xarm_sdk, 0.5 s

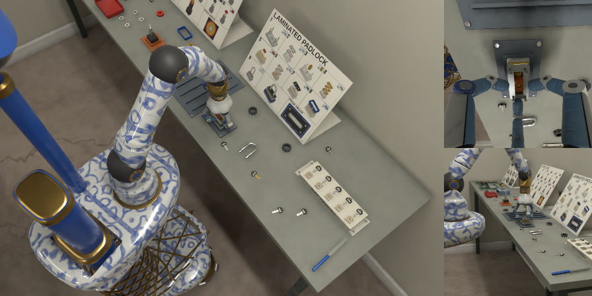R 463 -28 34, 0 -6 -100, 68 -73 4, 33, tips 0 -25 132, 22 13 132, -21 11 132. Base. Camera -172 -545 1285, 38 31 -87, 62 -78 0
arm.set_servo_cartesian([463.1, -28.0, 33.8, 177.8, 2.2, 42.6])
arm.set_gripper_position(200)
arm.move_thumb(0.0, -24.5, 132.2)
arm.move_index(22.4, 13.4, 132.3)
arm.move_middle(-20.5, 11.5, 131.7)
base.move(0.0, 0.0, 0.0)

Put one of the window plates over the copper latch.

arm.set_servo_cartesian([462.6, -27.3, 32.8, 177.8, 2.3, 42.6])
arm.set_gripper_position(259)
arm.move_thumb(0.0, -28.8, 132.1)
arm.move_index(28.1, 16.2, 132.8)
arm.move_middle(-25.0, 14.1, 131.7)
